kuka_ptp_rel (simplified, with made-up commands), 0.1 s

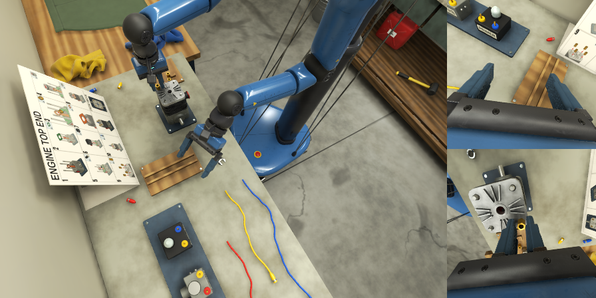R joints -38 48 45 0 -93 107, 562 166 172, 0 0 -100, 93 36 0, 19. L joints 23 -13 111 -22 -52 -152, 449 445 127, 54 55 -65, 71 -70 0, 94. Torso joints 824. Base. Camera 398 713 853, -6 -39 -92, -100 8 3

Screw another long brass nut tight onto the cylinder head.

R: PTP_REL {A1 0.15, A2 -0.33, A3 0.97, A4 0.00, A5 -0.63, A6 -0.15}
